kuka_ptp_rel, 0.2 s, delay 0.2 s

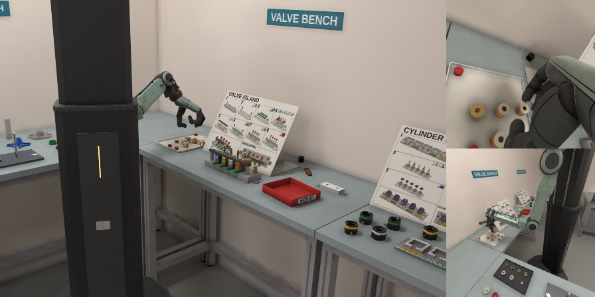R joints 39 8 105 -28 -88 46, 424 -392 82, -1 0 -100, -1 -100 0, 20, tips 22 29 129, 23 84 130, 8 53 89, -13 49 80. Torso joints 697. Base. Camera -1638 -74 666, 93 -21 -31, -22 -98 3

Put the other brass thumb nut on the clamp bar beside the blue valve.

PTP_REL {A1 -0.52, A2 0.29, A3 -3.12, A4 -0.33, A5 2.21, A6 1.83}
GRIP(20.6)
